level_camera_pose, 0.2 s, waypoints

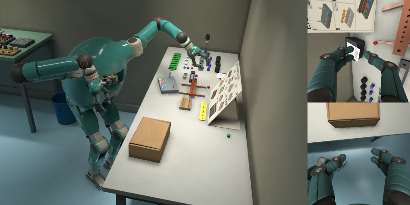R -207 746 1142, 35 93 -10, -25 -1 -97, 60, tips 0 -40 145, 12 38 147, -12 38 147. L 362 780 1716, 68 68 -26, -65 73 20, 24, tips 0 21 145, 12 -20 146, -12 -20 147. Base. Camera 943, 2 53 85, 100 -3 0
R448687536535593490475499403060t500500500i500500500m500500500 L590695679568568474435573520024t500500500i500500500m500500500 B500500500

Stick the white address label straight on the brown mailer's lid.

R448686536535593490475499403061 L599697688572563470441578522024t500500499
